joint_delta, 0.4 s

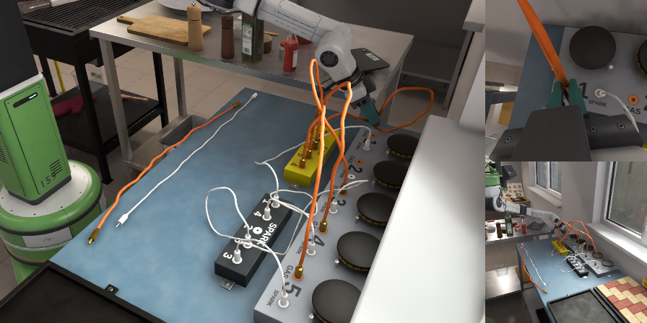R joints -55 67 91 43 -64 -36 -16, 990 331 98, 57 20 -80, 34 -94 0, 13. Torso joints 591. Base. Camera 1152 -726 721, -37 70 -61, 88 48 1

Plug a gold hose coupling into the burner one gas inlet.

R509484494478501522514487 B500500500
